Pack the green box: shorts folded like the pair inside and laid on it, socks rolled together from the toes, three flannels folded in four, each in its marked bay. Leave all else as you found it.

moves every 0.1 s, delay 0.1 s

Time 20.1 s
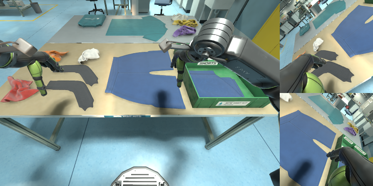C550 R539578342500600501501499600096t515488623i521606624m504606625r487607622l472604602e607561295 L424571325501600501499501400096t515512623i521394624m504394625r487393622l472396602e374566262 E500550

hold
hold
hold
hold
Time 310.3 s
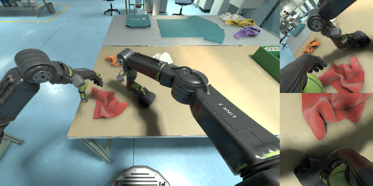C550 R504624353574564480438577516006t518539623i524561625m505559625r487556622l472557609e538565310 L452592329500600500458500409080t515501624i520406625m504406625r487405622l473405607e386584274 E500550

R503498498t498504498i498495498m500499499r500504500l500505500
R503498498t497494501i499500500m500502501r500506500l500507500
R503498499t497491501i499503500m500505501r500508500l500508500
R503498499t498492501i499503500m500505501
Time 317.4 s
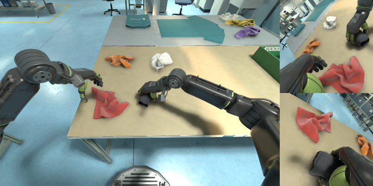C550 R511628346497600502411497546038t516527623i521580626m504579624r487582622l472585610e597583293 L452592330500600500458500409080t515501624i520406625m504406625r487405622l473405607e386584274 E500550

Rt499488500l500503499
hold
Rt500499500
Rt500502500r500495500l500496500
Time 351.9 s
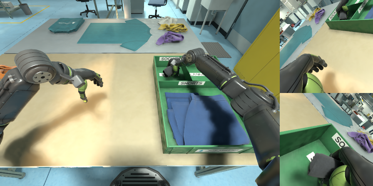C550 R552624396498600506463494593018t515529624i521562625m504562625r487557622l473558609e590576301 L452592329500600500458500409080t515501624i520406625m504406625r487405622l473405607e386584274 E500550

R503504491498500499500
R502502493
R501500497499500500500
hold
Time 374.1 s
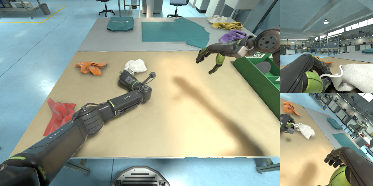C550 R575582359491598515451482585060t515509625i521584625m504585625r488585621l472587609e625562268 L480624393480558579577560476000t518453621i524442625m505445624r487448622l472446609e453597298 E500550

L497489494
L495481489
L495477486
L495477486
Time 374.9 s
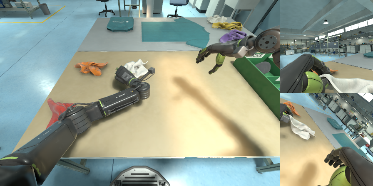C550 R575582359491598515451482585060t515509625i521584625m504585625r488585621l472587609e625562268 L477609384481558579576560474000t517453621i523442625m504445624r487449622l472446609e441597298 E500550

L490488482495512506500
L490488482495513506500
L491488482495513506500
L492488482495513507500
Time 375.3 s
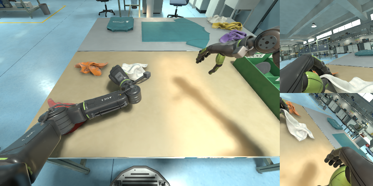C550 R575582359491598515451482585060t515509625i521584625m504585625r488585621l472587609e625562268 L474605378489561578566563460000t517453621i523442625m504445624r487449622l472446609e426596297 E500550

L491488483495513507500
L491488483495513506500
L491487482495512506500e469485493
L491487482495512506500
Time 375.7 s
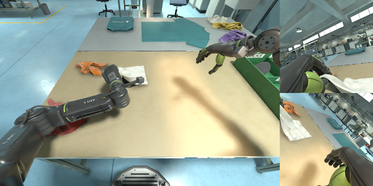C550 R575582359491598515451482585060t515509625i521584625m504585625r488585621l472587609e625562268 L471600369498567574548566442000t518453621i523442625m504446624r487449622l472446609e412593293 E500550

L491488483494513506500
L491488483494513506500t502474485
L491487482495513506500
L491488482495513506500i496521491
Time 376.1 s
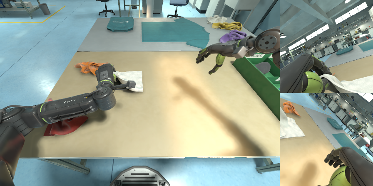C550 R576582359491598515451482585060t515509625i521584625m504585625r488585621l472587609e626562268 L467596362505573568529564429000t518453621i523442625m504446624r487449622l472446609e400586289 E500550

L491488482495513506500l501501500
L491487483495513506500i494520491
L491487483494513506500t501473485i490517493r500501500
L491487482494513507500e477474484
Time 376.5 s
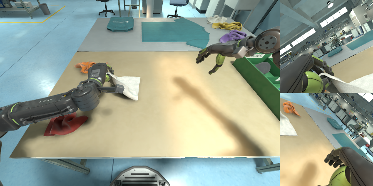C550 R576582360491598515451482585060t515509625i521584625m504585625r488585621l472587609e626562268 L464591354510579561508560421000t518452621i528444625m504447624r487449622l473447609e389578283 E500550

L492488482495513506500i494520491e479474483
L492488482495512506500i498522490m501508497l500501500
L492488483495512506500
L492488484495512506500
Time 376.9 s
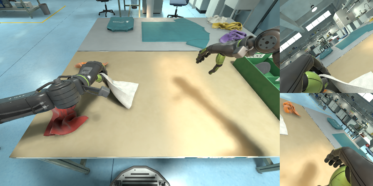C550 R576582360491598515451482585060t515509625i521584625m504585625r488585621l472587609e626562269 L461586346512584553488554417000t516451621i521441626m504447624r487450622l473448609e380567276 E500550

L495492489497508504500
L498496495499503501500
hold
hold
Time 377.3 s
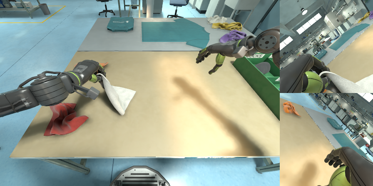C550 R576582360491598515451482585060t515509625i521584625m504585625r488585621l472587609e626562269 L460584343513587548477550417000t517451621i523442626m504446625r487450622l473448609e376562271 E500550

hold
hold
hold
L500500499
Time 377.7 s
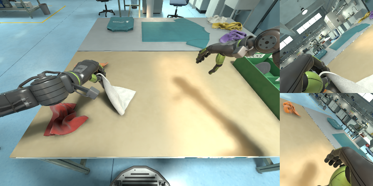C550 R576582360491598515451482585060t515509625i521584625m504585625r488585621l472587609e626562269 L459584343513587548477550416000t517451621i523442626m504446625r487450622l473448609e375562270 E500550

hold
L500499499
hold
hold
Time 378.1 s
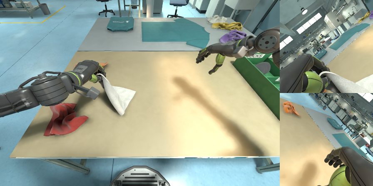C550 R576582360491598515451482585060t515509625i521584625m504585625r488585621l472587609e626562269 L460584343513587548477550416000t517451621i523442626m504446625r487450622l473448609e376562271 E500550

hold
hold
hold
hold
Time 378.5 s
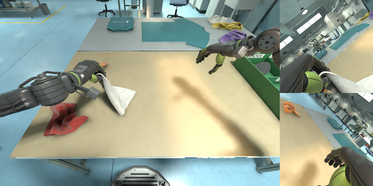C550 R576582360491598515451482585060t515509625i521584625m504585625r488585621l472587609e626562269 L460584343513587548477550416000t517451621i523442626m504446625r487450622l473448609e376562271 E500550

hold
hold
hold
R489498493501496501500t500501500i500499500r500499500l500499500 L502488503497502501500
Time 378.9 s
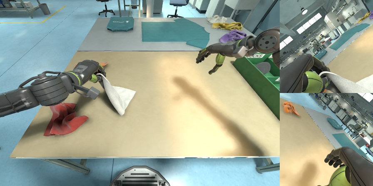C550 R576582360491598515451482585060t515509625i521584625m504585625r488585621l472587609e626562269 L460584343513587548477550416000t517451621i523442626m504446625r487450622l473448609e376562271 E500550

R478497488501492501500t500507500i500496500m500498500r500498500 L504476507494503502500
R474497486501490501500t500504500i500497500m500499500l500499500 L506470508494504502500
R474498486501490501500t501512499i500493500m500496500r500498500l500499500 L506471508494504502500
R474497485502490502500t500498500i500501500m500498500l500499500 L505471508493504502500
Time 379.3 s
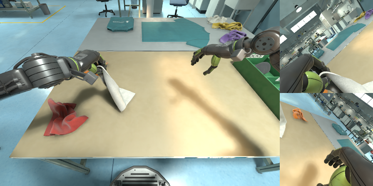C550 R567581355488598515442481579053t515514625i521581625m504584625r488584621l472585609e625562269 L462575345513590541472543414000t517451621i523442626m504446625r487450622l473448609e377558275 E500550

R474497485502491502500t500497500i500501500m501500500r500498500l500498500 L505471508493504502500
R475497486501491501500m500499500l500499500 L506471508494504503500
R474497486501490501500t500499500i500499500m500498500r500498500l500499500 L506471508494504503500e513481516
R474496486502490502500l500499500 L506471508494503502500e512481515
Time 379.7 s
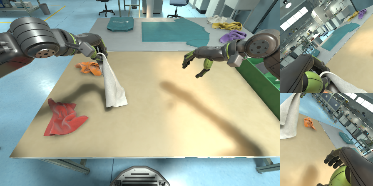C550 R556580349484598516432478570053t515513624i521581625m504582625r488582621l472583609e625564270 L464563349511594531465533412000t517451621i523442626m504446625r487450622l473448609e382551282 E500550

R474497485502490502500m499500500r500498500l500498500 L505472508494503502500e514482515
R474497485501490501500t500506500i500497500m500499500l500499500 L506472507494504502500
R476497487501491501500t500501500i500499500 L505473507494504502500
R485498492 L503483504
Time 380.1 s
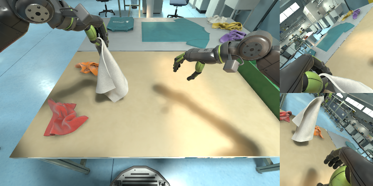C550 R546580344481597515424475560050t515514625i521579625m504580625r488580621l472582609e623565272 L466553352510597522460524411000t517451621i523442626m504446625r487450622l473448609e388544289 E500550

R495498496500498501500 Lr500501500
L500499499500500500500
hold
hold
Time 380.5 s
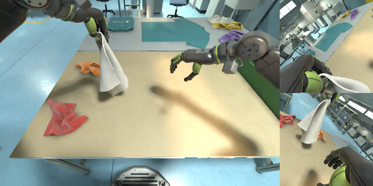C550 R542579342479597515421474556049t515515624i521579625m504580625r488580621l472582609e622566274 L467549353509598519458521412000t517451621i523442626m504446625r487450622l473448609e391541291 E500550

hold
hold
R500500499
hold
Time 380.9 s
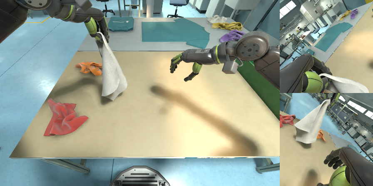C550 R542579342479597515421474556049t515515624i521579625m504580625r488580621l472582609e622566274 L467549353509598519458521412000t517451621i523442626m504446625r487450622l473448609e391541291 E500550

hold
hold
R500499500
hold
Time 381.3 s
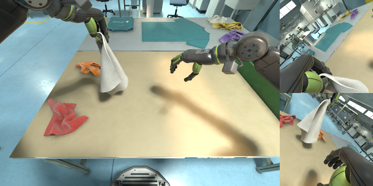C550 R542579342479597515421474556049t515515624i521579625m504580625r488580621l472582609e622566273 L467549353509598519458521412000t517451621i523442626m504446625r487450622l473448609e391541291 E500550

hold
hold
hold
hold
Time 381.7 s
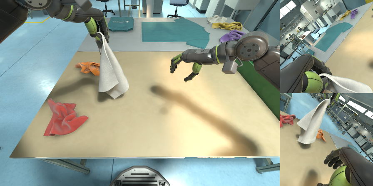C550 R542579342479597515421474556049t515515624i521579625m504580625r488580621l472582609e622566274 L467549353509598519458521412000t517451621i523442626m504446625r487450622l473448609e391541291 E500550

hold
hold
hold
hold
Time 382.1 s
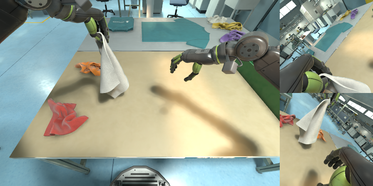C550 R542579343479597515421474556049t515515624i521579625m504580625r488580621l472582609e622566274 L467549353509598519458521412000t517451621i523442626m504446625r487450622l473448609e391541291 E500550

hold
hold
hold
hold
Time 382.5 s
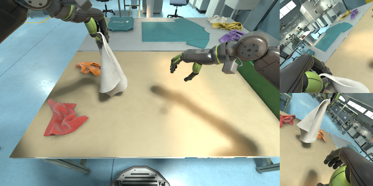C550 R542579343479597515421474556049t515515624i521579625m504580625r488580621l472582609e622566274 L467549353509598519458521412000t517451621i523442626m504446625r487450622l473448609e391541291 E500550

hold
hold
hold
hold
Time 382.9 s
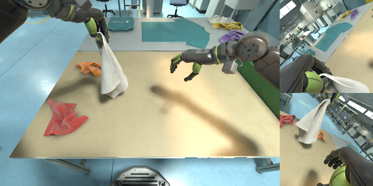C550 R542579343479597515421474556049t515515624i521579625m504580625r488580621l472582609e622566274 L467549353509598519458521412000t517451621i523442626m504446625r487450622l473448609e391541291 E500550

hold
hold
hold
hold
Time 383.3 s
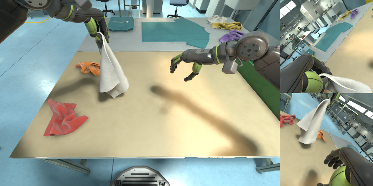C550 R542579343479597515421474556049t515515624i521579625m504580625r488580621l472582609e622566274 L467549353509598519458521412000t517451621i523442626m504446625r487450622l473448609e391541291 E500550

hold
hold
hold
hold
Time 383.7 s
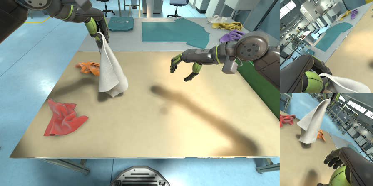C550 R542579343479597515421474556049t515515624i521579625m504580625r488580621l472582609e622566274 L467549353509598519458521412000t517451621i523442626m504446625r487450622l473448609e391541291 E500550

hold
hold
hold
hold
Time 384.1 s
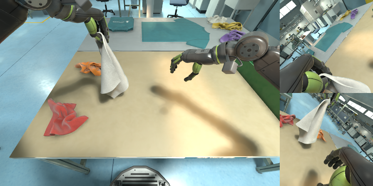C550 R542579343479597515421474556049t515515624i521579625m504580625r488580621l472582609e622566274 L467549353509598519458521412000t517451621i523442626m504446625r487450622l473448609e391541291 E500550

hold
hold
hold
hold
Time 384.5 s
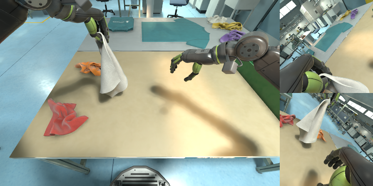C550 R542579343479597515421474556049t515515624i521579625m504580625r488580621l472582609e622566274 L467549353509598519458521412000t517451621i523442626m504446625r487450622l473448609e391541291 E500550

hold
hold
hold
hold
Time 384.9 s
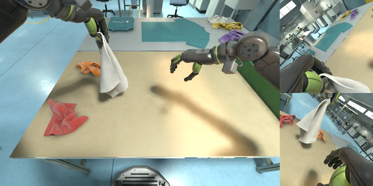C550 R542579343479597515421474556049t515515624i521579625m504580625r488580621l472582609e622566274 L467549353509598519458521412000t517451621i523442626m504446625r487450622l473448609e391541291 E500550

hold
hold
hold
hold
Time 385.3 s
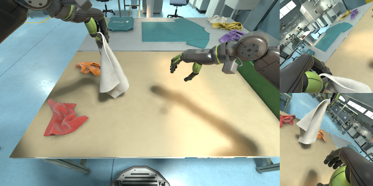C550 R542579343479597515421474556049t515515624i521579625m504580625r488580621l472582609e622566274 L467549353509598519458521412000t517451621i523442626m504446625r487450622l473448609e391541291 E500550

hold
hold
hold
hold
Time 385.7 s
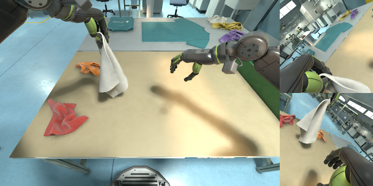C550 R542579343479597515421474556049t515515624i521579625m504580625r488580621l472582609e622566274 L467549353509598519458521412000t517451621i523442626m504446625r487450622l473448609e391541291 E500550

hold
hold
hold
hold
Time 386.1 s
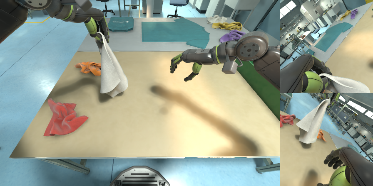C550 R542579343479597515421474556049t515515624i521579625m504580625r488580621l472582609e622566274 L467549353509598519458521412000t517451621i523442626m504446625r487450622l473448609e391541291 E500550

hold
hold
R497500499497503505500 L501497499500503500500
R494501499494507510500 L503497499500506500500
